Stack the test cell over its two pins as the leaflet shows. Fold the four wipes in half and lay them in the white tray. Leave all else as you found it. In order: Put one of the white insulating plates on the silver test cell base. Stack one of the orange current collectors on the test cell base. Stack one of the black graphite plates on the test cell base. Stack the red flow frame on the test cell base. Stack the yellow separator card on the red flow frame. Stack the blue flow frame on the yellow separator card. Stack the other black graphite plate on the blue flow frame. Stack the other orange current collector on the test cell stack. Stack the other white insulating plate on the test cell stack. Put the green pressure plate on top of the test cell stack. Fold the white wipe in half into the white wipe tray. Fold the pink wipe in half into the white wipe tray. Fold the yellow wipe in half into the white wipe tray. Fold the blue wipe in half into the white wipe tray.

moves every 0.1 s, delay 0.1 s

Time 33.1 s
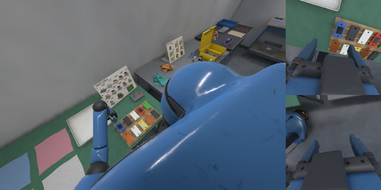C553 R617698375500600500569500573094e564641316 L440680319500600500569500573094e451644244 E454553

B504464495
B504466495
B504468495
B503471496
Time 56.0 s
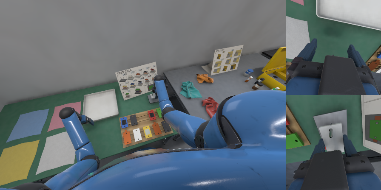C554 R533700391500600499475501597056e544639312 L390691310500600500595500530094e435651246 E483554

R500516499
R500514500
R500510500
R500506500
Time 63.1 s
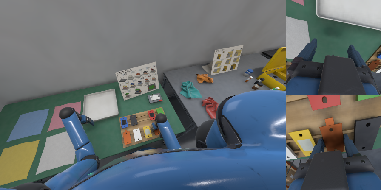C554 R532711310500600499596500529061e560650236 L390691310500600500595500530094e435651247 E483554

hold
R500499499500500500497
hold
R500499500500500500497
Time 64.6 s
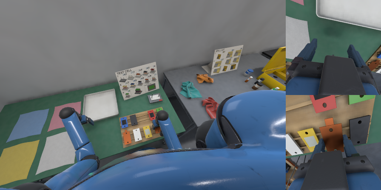C554 R532701313499600500597501523056e559651238 L390691310500600500595500530094e435651247 E483554

R501491530500516499500
R501491530500517500500
R501491529500517500500
R501491529500517500500
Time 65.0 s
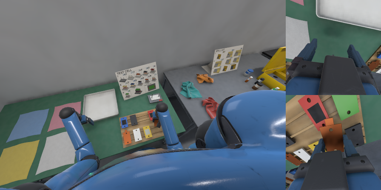C554 R532696325500600499600500499056e554654250 L390691310500600500595500530094e435651246 E483554

R501491529500517500500
R500491529501517500500
R501491529501517499500
R501491529500517500500
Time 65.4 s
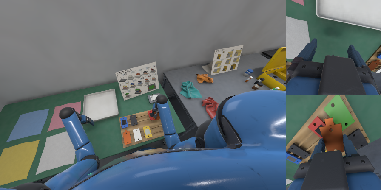C554 R532693338500600500596500473056e550654263 L390691310500600500595500530094e435651247 E483554

R501491530500517500500
R501491530500517500500
R501491529500517500500
R501491529500517500500
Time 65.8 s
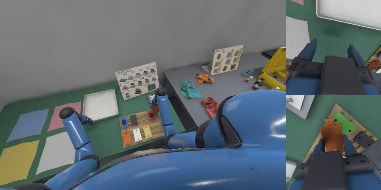C554 R533689352500600500586500448056e548653277 L390691310500600500595500530094e435651246 E483554

R500492529501517500500
R500492529501517500500
R501494529500517500500
R501496530500517500500
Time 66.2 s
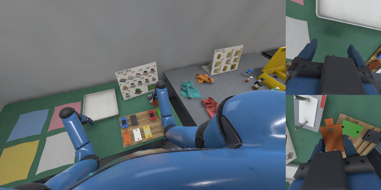C554 R533686365500600500569500428056e546650289 L390691310500600500595500530094e435651246 E483554

R501498530500516500500
R501498530501516500500
R501499530501517500500
R501499529500517500500
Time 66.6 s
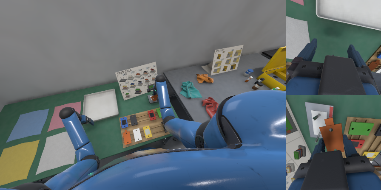C554 R533685378500600499549500413056e545645301 L390691310500600500595500530094e435651246 E483554

R501500526500515500500
R500501522501512500500
R500503514501508500500
R500505506
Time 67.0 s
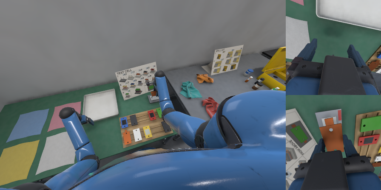C554 R533686389500600499528499404056e544639311 L390691310500600500595500530094e435651246 E483554

R500504501500501500500
hold
hold
R500500500
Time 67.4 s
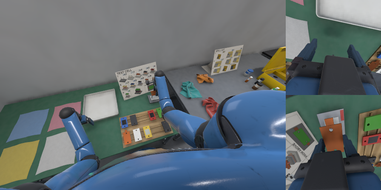C554 R533688391500600499524499403056e544638313 L390691310500600500595500530094e435651247 E483554

R501501500
R501503499
R500506499
R500509499
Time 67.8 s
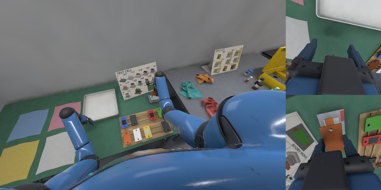C554 R533689391500600499524499403056e544638313 L390691310500600500595500530094e435651246 E483554

R500511499
R500515499
R500518500
R500519500
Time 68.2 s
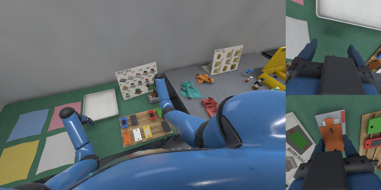C554 R533695391500600499524499403056e544638312 L390691310500600500595500530094e435651246 E483554

R500518500
R500517500
R500516499
R500512499
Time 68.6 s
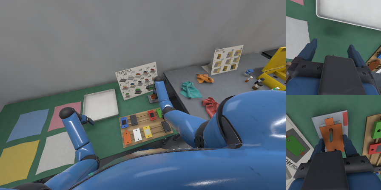C554 R533704391500600499524499403056e544638312 L390691310500600500595500530094e435651246 E483554

R500507500
R500503500
R500501500
hold
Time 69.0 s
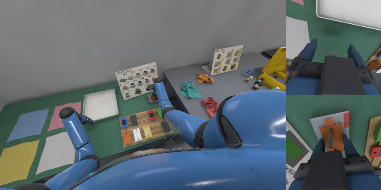C554 R533707391500600499524500403056e544638313 L390691310500600500595500530094e435651246 E483554

hold
R500501500500500500520
hold
hold
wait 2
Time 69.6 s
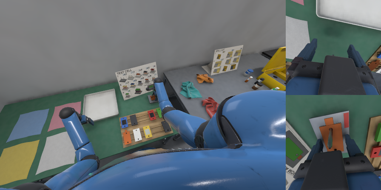C554 R533707391500600500524500403075e544638313 L390691310500600500595500530094e435651247 E483554

hold
hold
hold
R501498499
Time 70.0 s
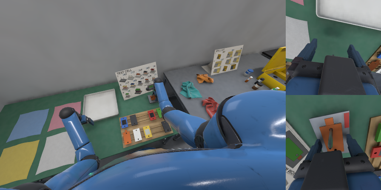C554 R533707391500600500524500403076e544638313 L390691310500600500595500530094e435651247 E483554

R501495500
R500486500
R500477500
R500470499
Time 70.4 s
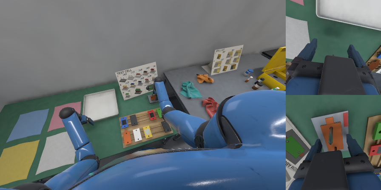C554 R533703391500600500524500403076e544638312 L390691310500600500595500530094e435651246 E483554

R500467499
R500468498500499500500
R501472494500497500500
R503482487500492500500
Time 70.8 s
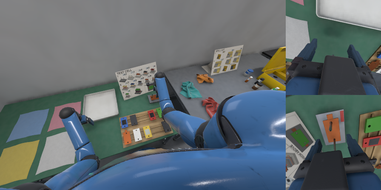C554 R533689390500600500526500403076e544639312 L390691310500600500595500530094e435651247 E483554

R506491480500487500500
R507498474499484500500
R507500472499483500500
R506500472500483500500
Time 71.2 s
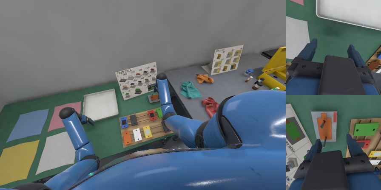C554 R536685381500600500545500410076e545643305 L390691310500600500595500530094e435651247 E483554

R506501472500483500500
R507502473500483499500
R507503473499483499500
R507504472499484500500
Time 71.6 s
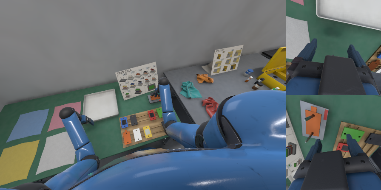C554 R539686369500600500566500425076e547648294 L390691310500600500595500530094e435651247 E483554

R507506472500484500500
R507507472500483500500
R507507473499483500500
R507506473499483500500
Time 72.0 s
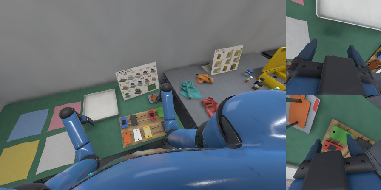C554 R542689357500600500583500445076e549652282 L390691310500600500595500530094e435651247 E483554

R507506473500483500500
R507507472500483500500
R507507472500483500500
R506507473500483500500
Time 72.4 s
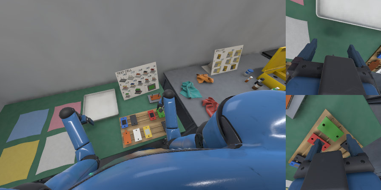C554 R546692345500600500595500468076e550654269 L390691310500600500595500530094e435651246 E483554

R506507473500483499500
R507507472500484499500
R507506472500484500500
R507506473500483500500
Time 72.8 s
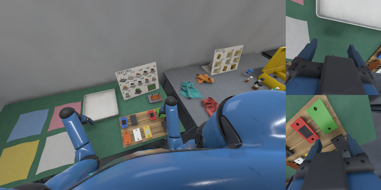C554 R549695333500600500600500494076e551654256 L390691310500600500595500530094e435651247 E483554

R507507473499483500500
R507507473499484500500
R506508475500485500500
R504511481500489500500
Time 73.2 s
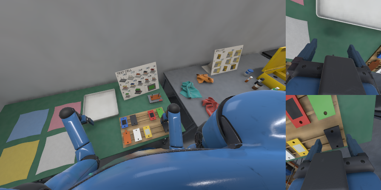C554 R552698321500600500598500519076e550653244 L390691310500600500595500530094e435651247 E483554

R503514488500493499500
R501517495500496499500
R500518499
R500517500
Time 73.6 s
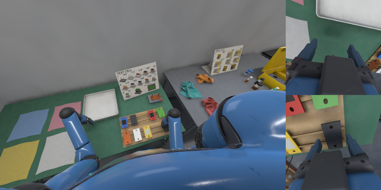C554 R553704317501600500596500529076e550651237 L390691310500600500595500530094e435651247 E483554

R500515500
R500509500
R500503500
hold
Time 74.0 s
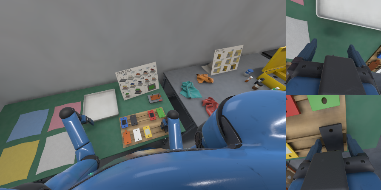C554 R553710317501600500596499529076e550651237 L390691310500600500595500530094e435651247 E483554

hold
R500500499500500500497
hold
R500500500
R500500500500500500497
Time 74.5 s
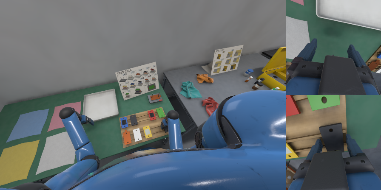C554 R553710316501600500596499529073e550651236 L390691310500600500595500530094e435651247 E483554

hold
R500500500500500500497
hold
R500500500500500500497
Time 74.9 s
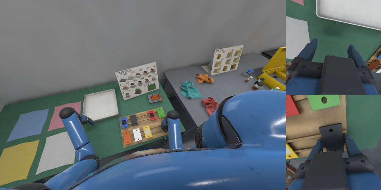C554 R553710316501600500596499529067e550651237 L390691310500600500595500530094e435651247 E483554

hold
R500499500500500500497
hold
R500500500500500500497
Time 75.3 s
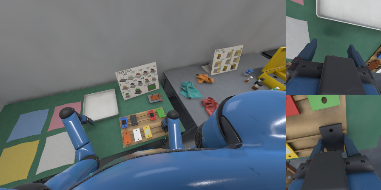C554 R553710317501600500596499529061e550651237 L390691310500600500595500530094e435651247 E483554

hold
R500500500500500500497
hold
R500499500500500500497
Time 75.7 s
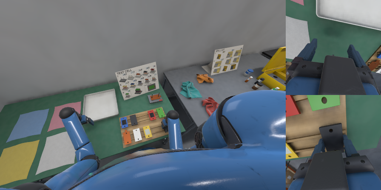C554 R553710317501600500596499529056e550651237 L390691310500600500595500530094e435651247 E483554

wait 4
R501498500
R500495500
R500487500
R500479501500499500500
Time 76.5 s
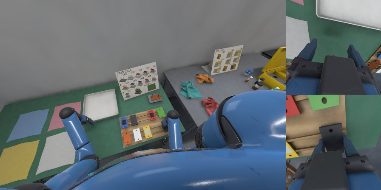C554 R553708316501600500596499529056e550651237 L390691310500600500595500530094e435651247 E483554

R498476507500496500500
R496479514500492500500
R495485521500488501500
R494489527500484501500
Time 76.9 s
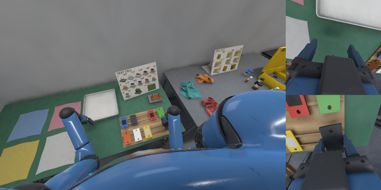C554 R552699321501600500593499537056e550652241 L390691310500600500595500530094e435651247 E483554

R493491530499483500500
R492491530500483500500
R492491529500483500500
R493491528500482500500
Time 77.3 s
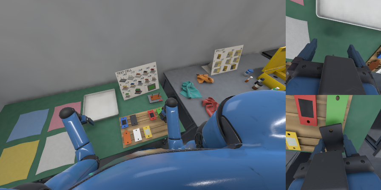C554 R548695333500600500580500559056e551654254 L390691310500600500595500530094e435651246 E483554

R493491529500482500500
R493491530500483500500
R493491530501483500500
R492492529501483501500
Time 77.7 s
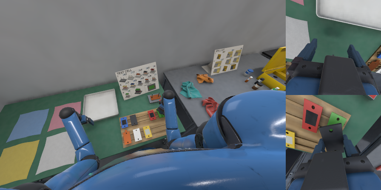C554 R545691347500600500562500579056e550654268 L390691310500600500595500530094e435651247 E483554

R492491529500483501500
R493491529500483500500
R493491529500483500500
R493491530501482500500
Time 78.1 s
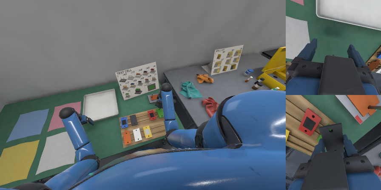C554 R541688359500600499539501592056e549652282 L390691310500600500595500530094e435651247 E483554

R492493530501482500500
R492495529500483500500
R493496529500483500500
R493497530501483500500
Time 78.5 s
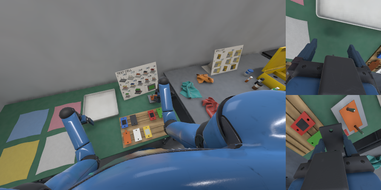C554 R538685373500600499513501599056e547648295 L390691310500600500595500530094e435651246 E483554

R493498530501483500500
R493498529500483500500
R493499527500484500500
R494501522501487500500
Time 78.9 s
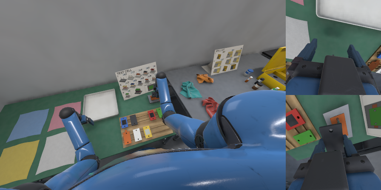C554 R534685386500600499486501599056e545642307 L390691310500600500595500530094e435651246 E483554

R496503514501492500500
R499505506501496500500
R500504502
hold
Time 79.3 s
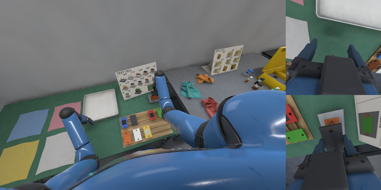C554 R533687391500600500475500597056e544638313 L390691310500600500595500530094e435651246 E483554

hold
hold
R500501499
hold
R500503499
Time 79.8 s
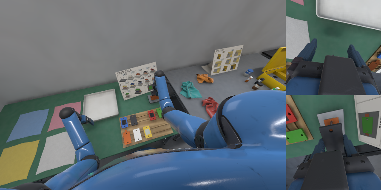C554 R533687391500600500476500597056e544638312 L390691310500600500595500530094e435651246 E483554

R500505499
R500509499
R500511500
R500514500
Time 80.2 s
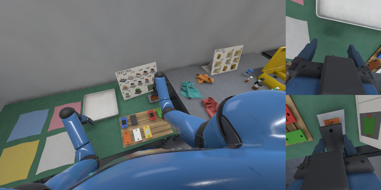C554 R533690391500600500476500597056e544639312 L390691310500600500595500530094e435651247 E483554

R500517500
R500519500
R500519500
R500517500
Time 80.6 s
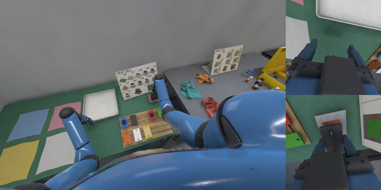C554 R533698391500600500476500597056e544639312 L390691310500600500595500530094e435651246 E483554

R500515499
R500511500
R500508500
R500504500
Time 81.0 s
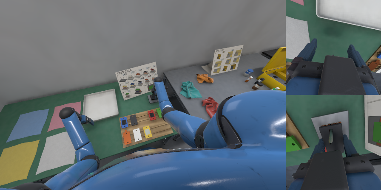C554 R533705391500600500476500597056e544639312 L390691310500600500595500530094e435651246 E483554

hold
R500500499
hold
hold
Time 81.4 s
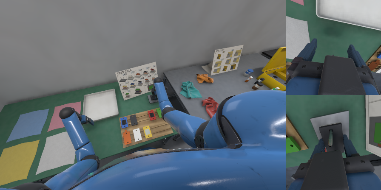C554 R533706391500600500476500597056e544638312 L390691310500600500595500530094e435651247 E483554

R500500500499500500520
hold
hold
hold
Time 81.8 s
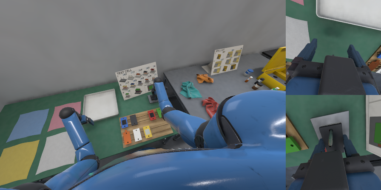C554 R533706391500600499476501597058e544638313 L390691310500600500595500530094e435651247 E483554

hold
hold
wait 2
R500498500
R500495500
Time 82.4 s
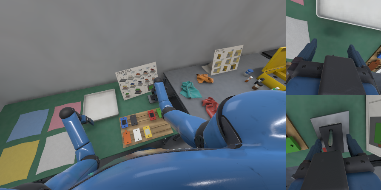C554 R533706391500600499476501597076e544638313 L390691310500600500595500530094e435651247 E483554

R500486499
R501477499
R500470500
R500467499500501500500
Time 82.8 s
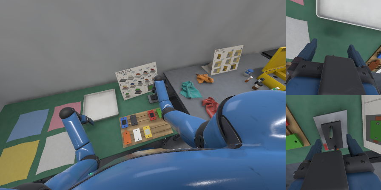C554 R533698391500600499476501597076e544639312 L390691310500600500595500530094e435651246 E483554

R499469497500503500500
R499476494500505500500
R498485489500509500500
R497494484499514500500
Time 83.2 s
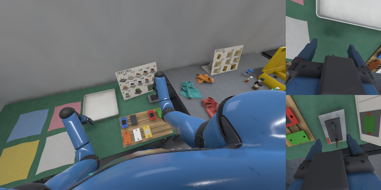C554 R533686389500600500482500598076e544639311 L390691310500600500595500530094e435651246 E483554

R496499481499517500500
R495500481500517500500
R495501480500517500500
R496501481500517500500
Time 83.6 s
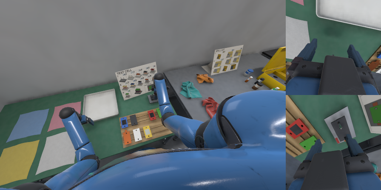C554 R531686381500600500507500600076e544643305 L390691310500600500595500530094e435651247 E483554

R496503481500517500500
R496505481499517500500
R496506481499517501500
R496506481500517501500
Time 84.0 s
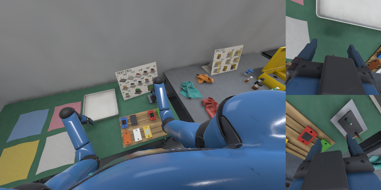C554 R529687373500600500533500595076e544647297 L390691310500600500595500530094e435651247 E483554

R496507481500517500500
R496507481500517500500
R496507481500517500500
R496507481500517500500
